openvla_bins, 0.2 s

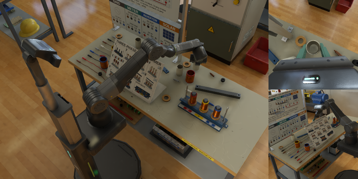R 451 -199 1879, 15 11 98, 98 12 -16, 46. Base. Camera 1437, -5 -63 -77

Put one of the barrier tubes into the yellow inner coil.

126 119 96 128 126 125 80 128 128 128
